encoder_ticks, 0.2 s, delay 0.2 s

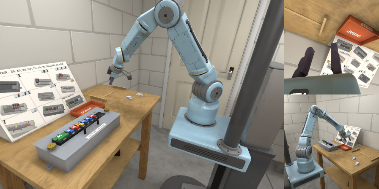R joints -44 34 -48 112 46 27 -82, 599 64 1066, 45 -5 -89, -53 79 -31, 42. Torso joints 595. Camera 104 747 1325, 35 -86 -37, -91 -40 6
1547,2440,1502,3323,2572,2361,1114,42,595

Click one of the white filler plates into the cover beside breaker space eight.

1576,2518,1456,3313,2351,2442,981,42,595
